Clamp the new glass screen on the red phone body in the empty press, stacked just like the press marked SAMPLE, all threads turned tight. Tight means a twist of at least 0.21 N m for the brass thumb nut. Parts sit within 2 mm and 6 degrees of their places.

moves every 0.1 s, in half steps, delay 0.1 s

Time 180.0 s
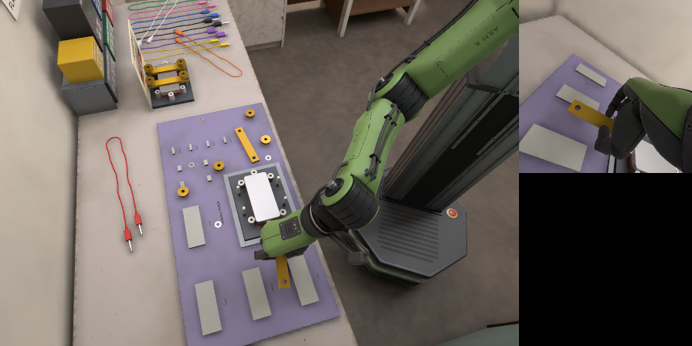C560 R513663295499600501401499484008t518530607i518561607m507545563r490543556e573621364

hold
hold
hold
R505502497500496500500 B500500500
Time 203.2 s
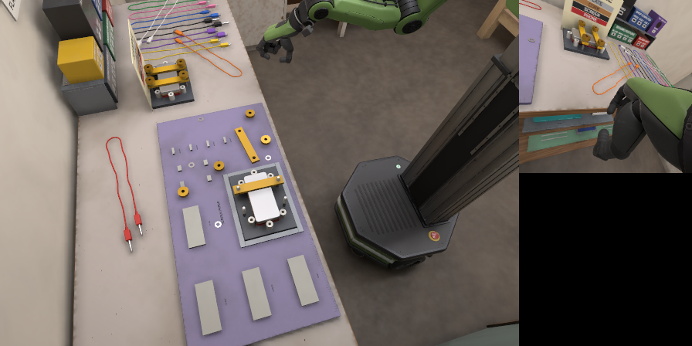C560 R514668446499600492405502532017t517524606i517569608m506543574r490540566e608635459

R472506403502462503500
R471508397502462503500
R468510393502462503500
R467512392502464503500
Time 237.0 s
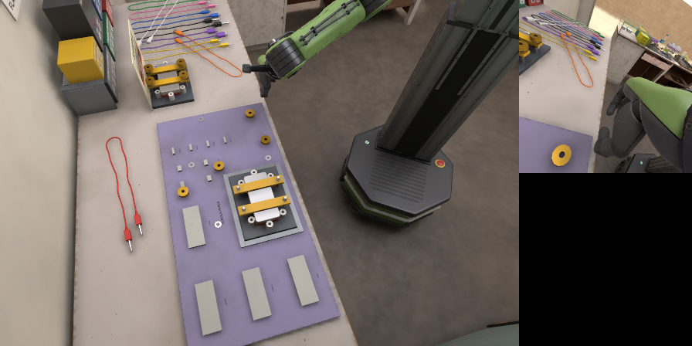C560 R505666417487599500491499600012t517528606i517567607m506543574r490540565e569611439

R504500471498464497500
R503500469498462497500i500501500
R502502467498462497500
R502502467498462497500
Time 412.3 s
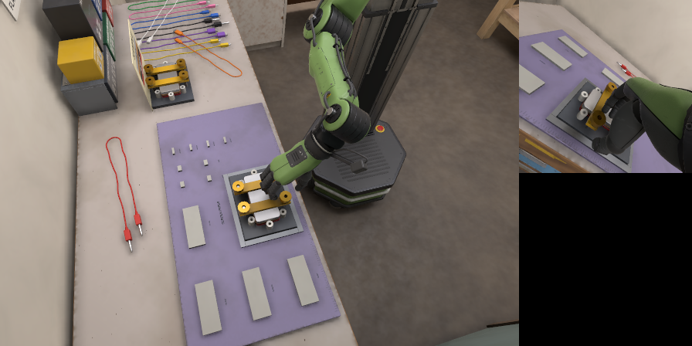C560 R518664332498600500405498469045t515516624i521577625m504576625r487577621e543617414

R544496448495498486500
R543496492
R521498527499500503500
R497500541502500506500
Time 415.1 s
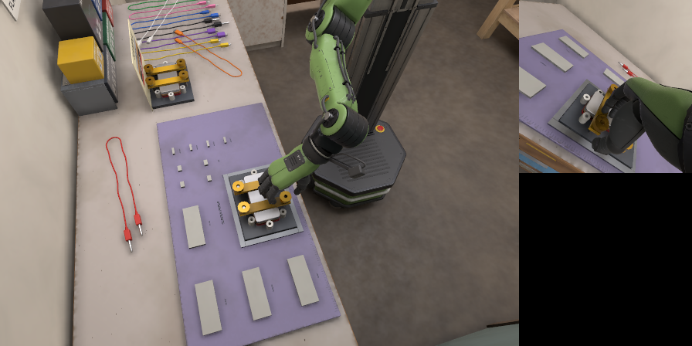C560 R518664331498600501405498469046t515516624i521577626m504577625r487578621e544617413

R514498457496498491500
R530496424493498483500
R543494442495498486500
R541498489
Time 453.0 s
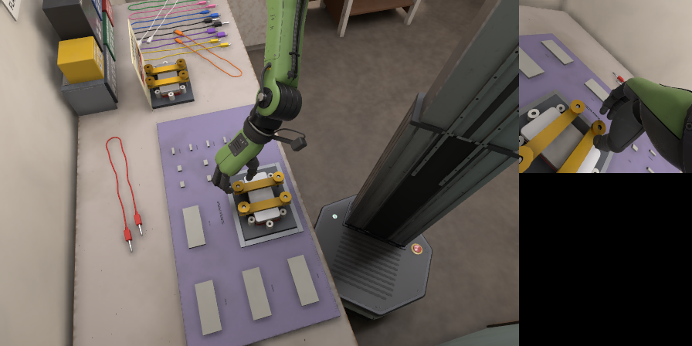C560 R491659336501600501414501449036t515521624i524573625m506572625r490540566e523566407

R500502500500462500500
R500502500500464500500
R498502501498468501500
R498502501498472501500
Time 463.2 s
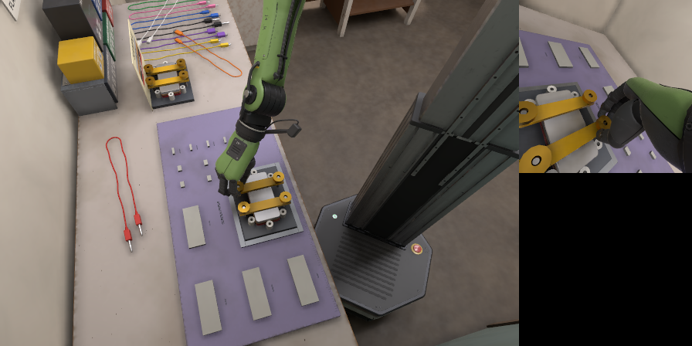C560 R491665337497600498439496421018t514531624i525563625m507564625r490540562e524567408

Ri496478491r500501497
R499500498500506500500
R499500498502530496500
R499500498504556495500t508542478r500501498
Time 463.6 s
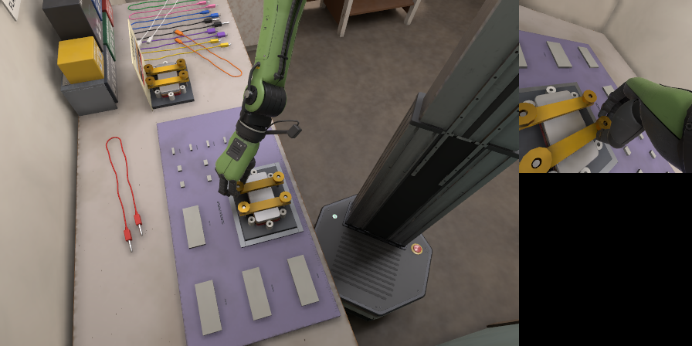C560 R491665336497600498436497423018t513530624i524563625m508564625r490541558e524567407

R497500499504570495500
R497500499502574496500t509539481i497481493m497480491r500501498
R498500501501574497500t509533486i498486495m498483493r500501498
R498500501501574497500t511537483i497484494m498481492r500501499
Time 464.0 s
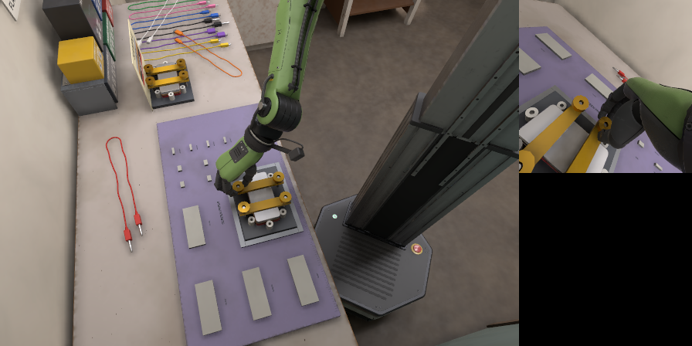C560 R491665336501600500407501463017t511530624i524560625m506564625r490542556e529575406

R498500501501574497500t511540479i497482492m500479490
R498500501502574499500t511542477m499478489
R498500501502574499500
R500500500502574499500t514542477m494477488
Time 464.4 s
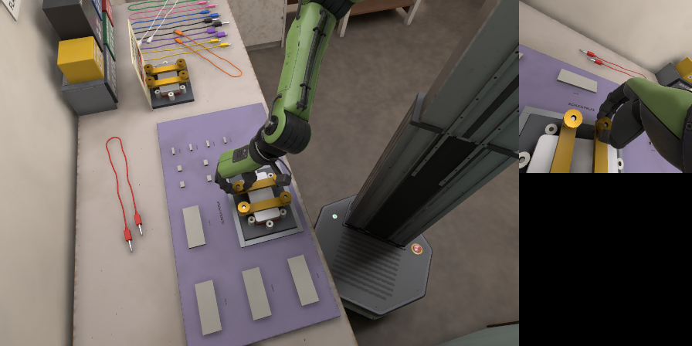C560 R490665336502600499401502514016t509531624i526558624m512565625r490543556e535586400

R498500501503574501500t517542478i495485494m493476488
R499500503504568502500
R501500502501544502500t520542477i495486494m495474487
R501500504501520502500t522541477i495485493m502478489
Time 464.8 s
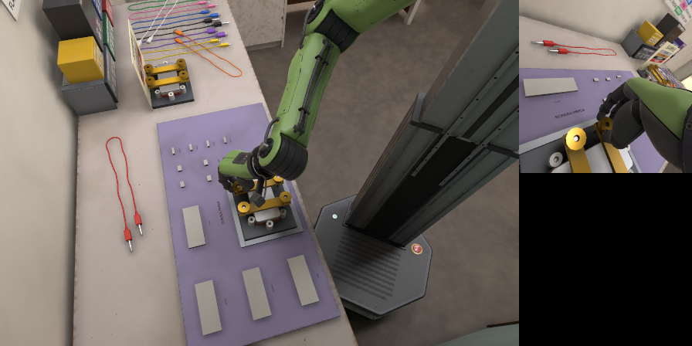C560 R490665335501600499419501559013t504533623i525557624m502564625r490543556e538596388

hold
R503500505502502499500t525541477m504479490
hold
Rt526541477i496485493m502477489
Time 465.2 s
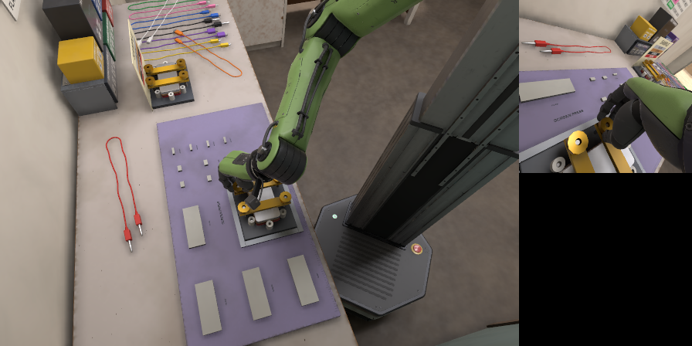C560 R490665335501600499421501561013t504533622i524557624m505565625r490543556e538597386

R501500502500500500500i496484492m498475487
hold
hold
hold
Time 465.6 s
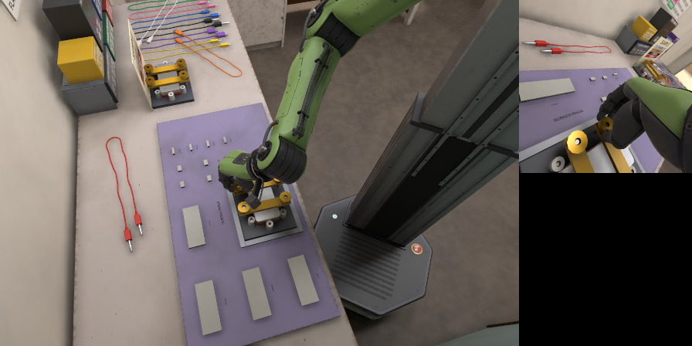C560 R490665335501600499421501561013t504532623i525557624m505565625r490543556e538597387

Rt519537482i496486494m500479490
Rt511516496i498494498m500491497
Rt500499500i500501500m500501500
Rt501498500i500502500m500502500
Rt501497500i500504500m500503500
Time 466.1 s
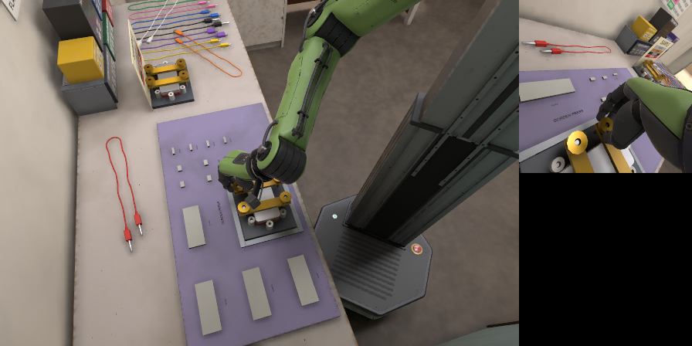C560 R490665335500600499421501561016t502531623i526557624m505566625r490543556e538597387

Rt502497500i500505500m500504500
Rt506489501i501512501m500509500r500498504
Rt509491501i499513501m501506500r500499505
Rt508494501i498510501m501502500r500499506
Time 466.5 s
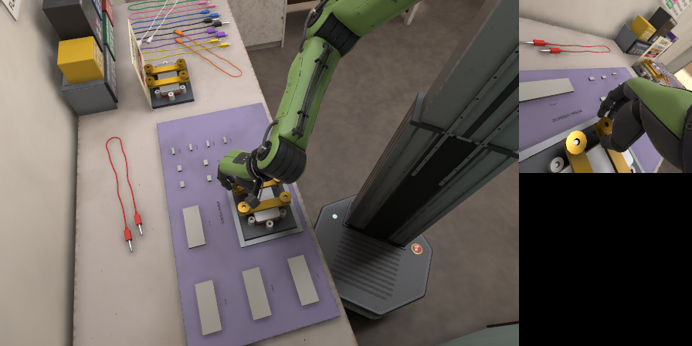C560 R490665336501600499421501562031t507523623i526566625m505573625r490542558e538597386

Rt506500501i498504501m501498500r500499506
Ri499500501
Ri499499500r500499503
Rr500500502
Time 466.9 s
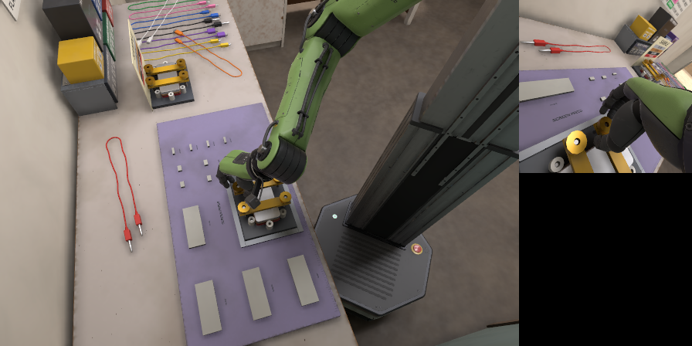C560 R490665335501600499421501562036t514521624i524572626m506573625r490540565e538597386

Rt501500500
Rr500500501
R500498500500498500500
R501498502500484500500
R503496505499464498500
R503496505499450498500
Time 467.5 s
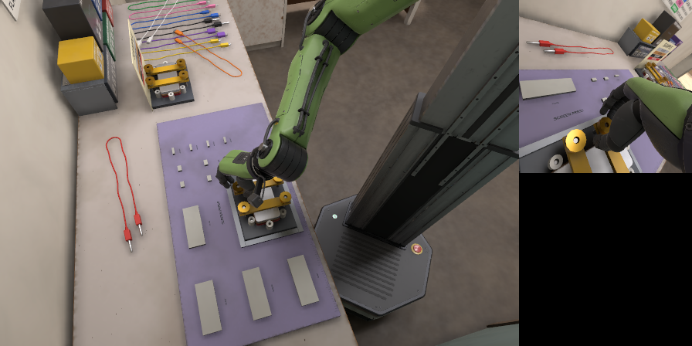C560 R490665335501600499417501555036t515521624i523572625m506573625r490540566e538596388

R502494503500446500500
R501496502500444500500
R502498499500444500500
R502502499500446500500
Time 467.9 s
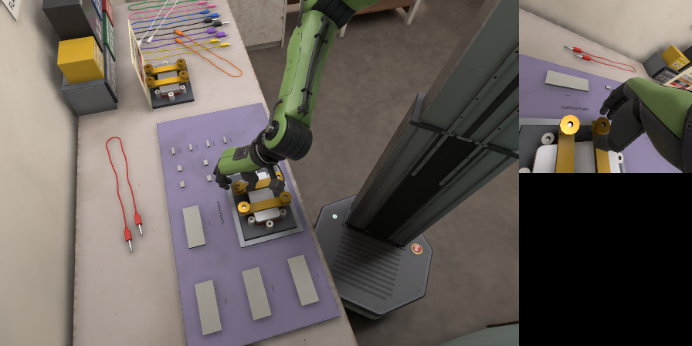C560 R490664336502600500402502519036t515521624i523572625m506573625r490540566e536589397

R502504499500446500500
R500506500498446501500
R500504500498448501500
R501502502500464500500
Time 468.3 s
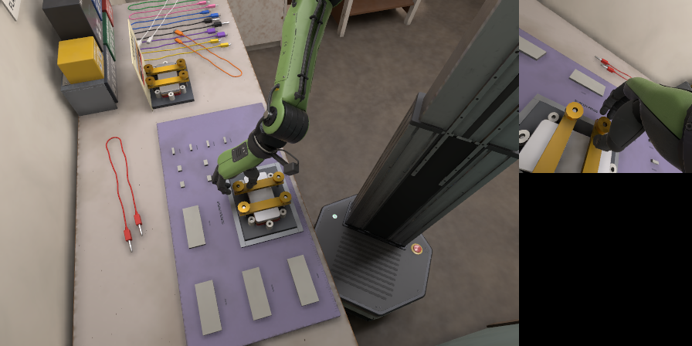C560 R490665336501600500402502480036t515521624i523572625m506573625r490540566e532581403

R503500501500484500500
R502500499
hold
hold
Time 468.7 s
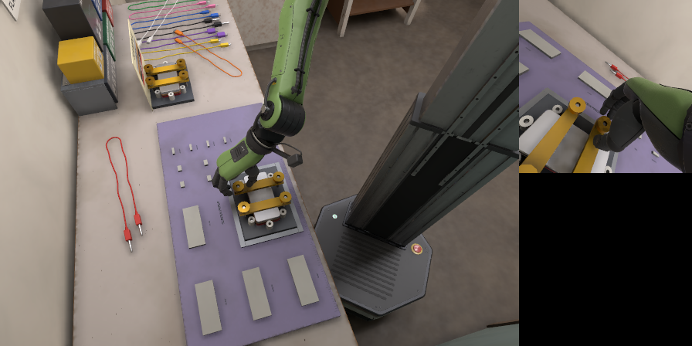C560 R491665336501600500405501469036t515521624i523572625m506573625r490540566e531577405

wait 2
R500500500t500504500i500496500m500496500
Rt500505500i500495500m500495500
Rt500505500m500495500
Rt500505500i500495500m500495500
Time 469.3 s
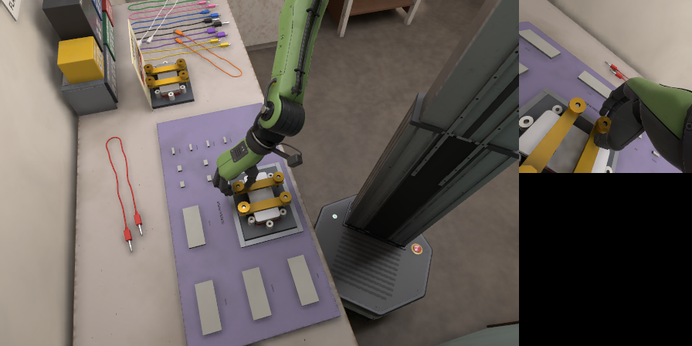C560 R490665336501600500405501469028t515525624i523568625m506569625r490540566e531577405

Rt500504500i500495500m500495500
Rt500504500i500495500m500495500
Rt500501500i500499500m500499500
Rt501517495i499493498m500492497r500500498
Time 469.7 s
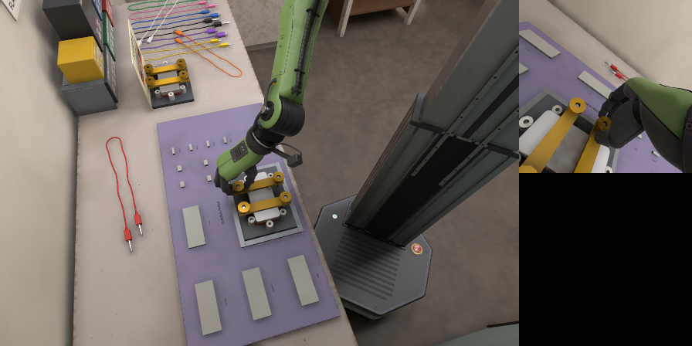C560 R490665336501600500405501469022t515527625i524565626m506565626r490540566e531577405

Rt503533486i498485494m499485492r500500497
Rt505543478i497479491m499479489
R500500500t505541479r500500497
Rt506541479i497479492m499479490r500500497
Rm497479490
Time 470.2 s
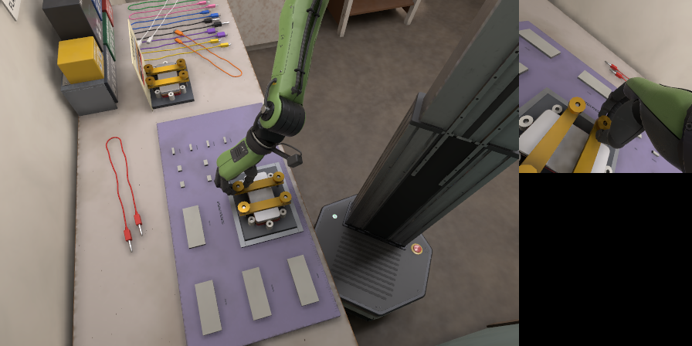C560 R490665336501600500405501469018t514530624i524563625m508564625r490540563e531577405

Rt506537482i497481493m496481491r500500497
Rt507541479i496479492m496479490
R500500500500504500500i496479491r500501497
R499500498500526500500m500480490
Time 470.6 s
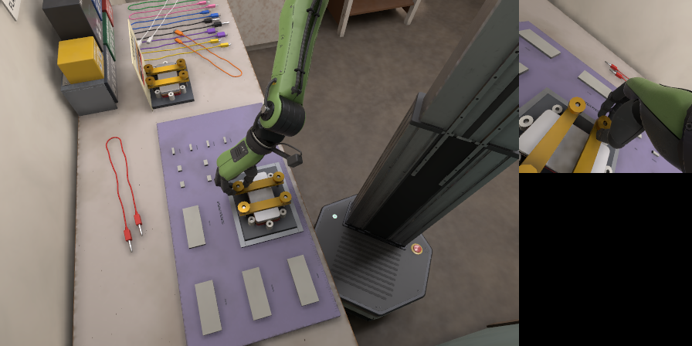C560 R491665336501600500405501469017t514531624i525563625m505563625r490540559e531577405

R499500498499552498500r500501498
R501498497501566497500
R499498498502568499500t512541478r500501499
R498498497502568499500
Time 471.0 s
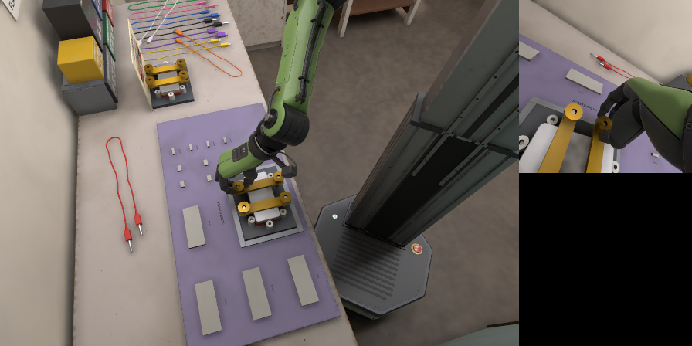C560 R491665336502600500400502498016t509531623i525562625m504562625r490542557e534584402

R496500498500570500500
R497500499501568502500
R498500501502564503500t517540479i495483493m502479489r500501499
R498500501503542501500
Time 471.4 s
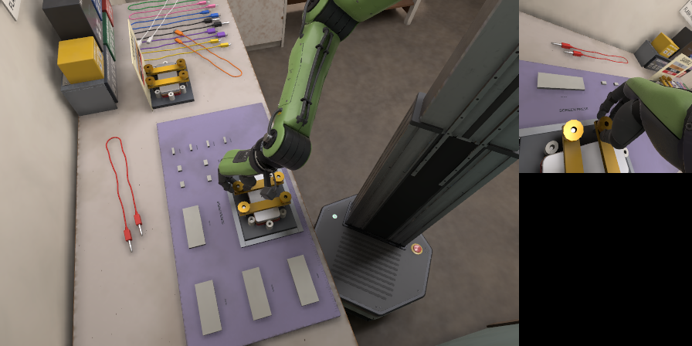C560 R490665335502600499410502544014t507532623i525559624m503563625r490542556e538593392

R498498501501518502500
Rt519540478i494481491m495477488
R499500498
Rt521541477
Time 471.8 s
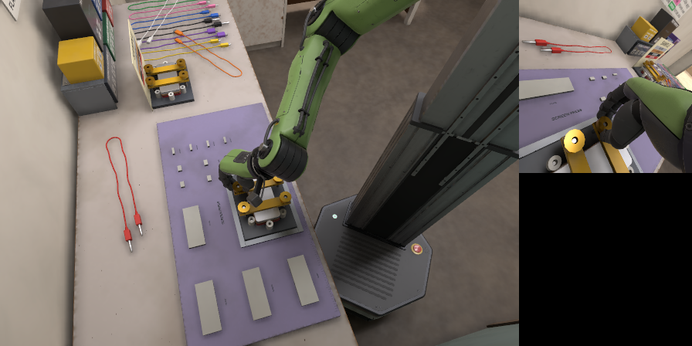C560 R490665336501600499420501560016t507532623i526560625m510564625r490543555e538596387

R498500494500500500500
hold
R499500498
hold
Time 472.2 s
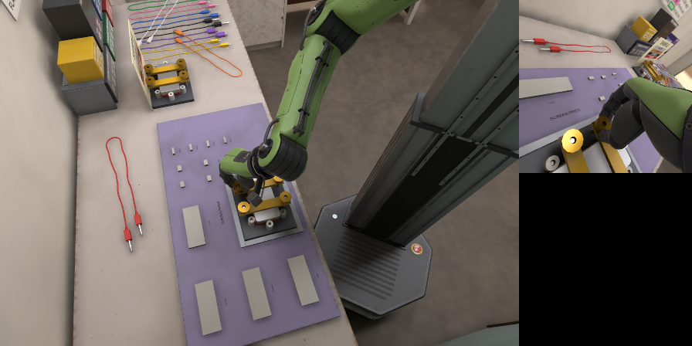C560 R490665337501600500420501560017t510531623i522563625m510563624r490543555e538596387

Rt520542476m495479489
hold
Rt516537482i499481493m495480491
Rt508517495i500492497m498492497
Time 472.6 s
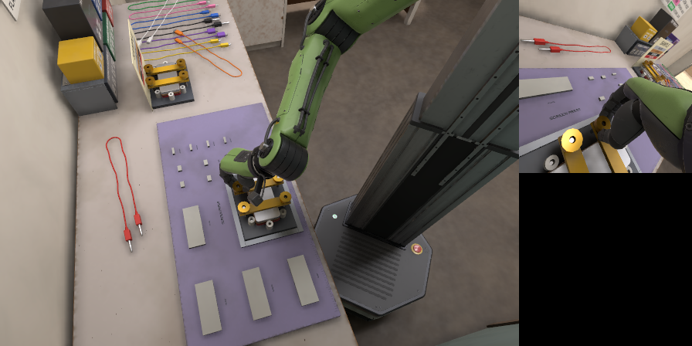C560 R490665337501600500420501560017t511531624i522563625m510562624r490543555e538596388

Rt499500500i499500500m501501500
Rt499498500i499502500m503504500
Rt500497500i499503500m502504500
Rt501497500i499503500m502504500
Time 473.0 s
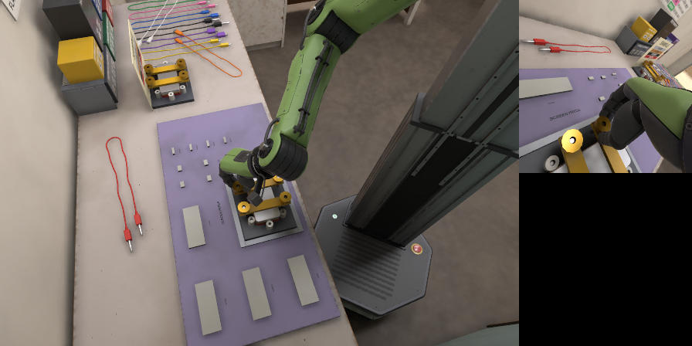C560 R490665337501600500420501560021t509528624i522565625m509564624r490543555e538596388

Rt504491500i500508500m501509500r500498504
Rt504492500i501505500m499508500r500497506
Rt504495500m498505501r500498507
Rt502500500m498501501r500499506
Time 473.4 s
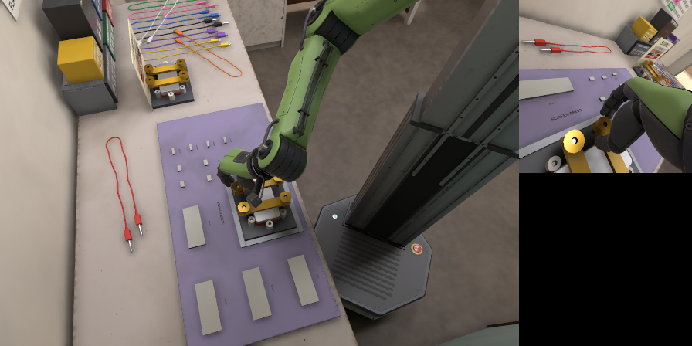C560 R490665336501600499420501560037t513520624i523572625m509573624r490541560e538596387

Rm498499500r500500504
Ri501501500m499499500r500500503
Rm499500500
hold
hold
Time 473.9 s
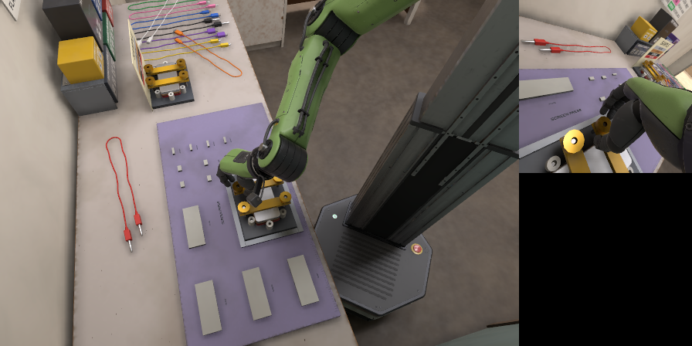C560 R490665336501600500420501560036t514521624i524573625m506572625r490541566e538596387

hold
hold
hold
R501500502
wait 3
R499490496
R498480494501498502500
R499466496502496503500
